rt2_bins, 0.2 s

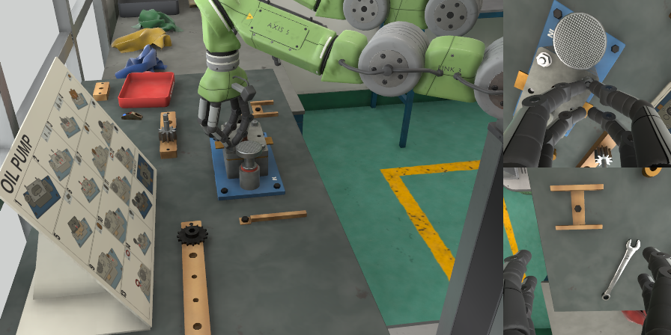R 444 -432 111, 0 0 -100, 100 1 0, 126, tips 18 -74 147, 18 74 146, -18 74 147, -18 -75 147. L 529 -79 92, 0 0 -100, 88 47 0, 3, tips 19 9 146, 18 -9 147, -18 -8 147, -18 9 147. Base. Camera 584 834 606, -10 -84 -54, -99 12 -2

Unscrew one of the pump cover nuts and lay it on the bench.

0 128 128 128 128 128 128 0 128 128 128 128 128 128 128 128 128 128 128 128 127 127 128 128 128 109 255 128 127 128 128 127 128 128 130 128 128 125 128 128 128 128
